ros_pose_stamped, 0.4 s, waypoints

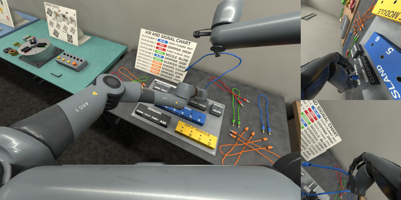R 604 -315 364, -11 -32 -94, 93 -36 1, 0, tips 17 36 108, 24 53 110, 6 45 64, -14 43 56. L 531 -291 104, 54 -17 -83, 22 97 -5, 25, tips 17 -26 123, 25 -67 125, 6 -67 125, -14 -68 121. Base. Head 0 57. Camera 120 0 714, 54 0 -84, 0 -100 0
right_pose: {position: {x: 0.6037, y: -0.3152, z: 0.3639}, orientation: {x: 0.814, y: 0.555, z: -0.138, w: 0.100}}
right_gripper: {position: 0.0000}
right_thumb: {thumb_x: 0.0173, thumb_y: 0.0362, thumb_z: 0.1076}
right_index: {index_x: 0.0244, index_y: 0.0527, index_z: 0.1099}
right_middle: {middle_x: 0.0056, middle_y: 0.0450, middle_z: 0.0635}
right_ring: {ring_x: -0.0136, ring_y: 0.0428, ring_z: 0.0561}
left_pose: {position: {x: 0.5312, y: -0.2913, z: 0.1037}, orientation: {x: 0.100, y: 0.951, z: -0.057, w: 0.288}}
left_gripper: {position: 0.0249}
left_thumb: {thumb_x: 0.0168, thumb_y: -0.0259, thumb_z: 0.1235}
left_index: {index_x: 0.0254, index_y: -0.0674, index_z: 0.1246}
left_middle: {middle_x: 0.0056, middle_y: -0.0670, middle_z: 0.1248}
left_ring: {ring_x: -0.0144, ring_y: -0.0678, ring_z: 0.1210}
base: {forward: 0.0000, left: 0.0000, turn_left: 0.000}
head: {pan: -0.001, tilt: 0.999}

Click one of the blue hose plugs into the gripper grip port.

right_pose: {position: {x: 0.6041, y: -0.3148, z: 0.3647}, orientation: {x: 0.814, y: 0.555, z: -0.138, w: 0.101}}
right_thumb: {thumb_x: 0.0183, thumb_y: 0.0428, thumb_z: 0.1044}
right_index: {index_x: 0.0239, index_y: 0.0459, index_z: 0.1054}
right_middle: {middle_x: 0.0056, middle_y: 0.0451, middle_z: 0.0635}
right_ring: {ring_x: -0.0134, ring_y: 0.0420, ring_z: 0.0569}
left_pose: {position: {x: 0.5311, y: -0.2914, z: 0.1036}, orientation: {x: 0.100, y: 0.950, z: -0.058, w: 0.289}}
left_gripper: {position: 0.0247}
left_thumb: {thumb_x: 0.0165, thumb_y: -0.0263, thumb_z: 0.1236}
left_index: {index_x: 0.0254, index_y: -0.0671, index_z: 0.1240}
left_middle: {middle_x: 0.0056, middle_y: -0.0676, middle_z: 0.1240}
left_ring: {ring_x: -0.0141, ring_y: -0.0680, ring_z: 0.1207}
